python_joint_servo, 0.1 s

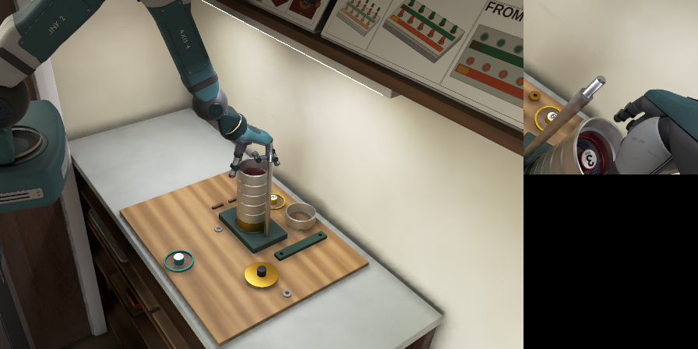R joints -6 40 120 -18 -2, 574 71 209, 2 -1 -100, 99 13 2, 74, tips 15 -13 123, 15 107 123, 7 43 73. Torso joints 876. Base. Camera 242 -935 928, 27 77 -57, 95 -31 3
arm.servo_j([-0.109, 0.694, 2.102, -0.321, -0.028])
arm.gripper.move(0.074)
arm.move_thumb(0.015, -0.013, 0.123)
arm.move_index(0.015, 0.107, 0.123)
arm.move_middle(0.007, 0.043, 0.073)
torso.move(0.876)
base.move(0.000, 0.000, 0.000)

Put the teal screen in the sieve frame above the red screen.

arm.servo_j([-0.097, 0.613, 2.158, -0.300, -0.019])
arm.gripper.move(0.072)
arm.move_index(0.015, 0.106, 0.124)
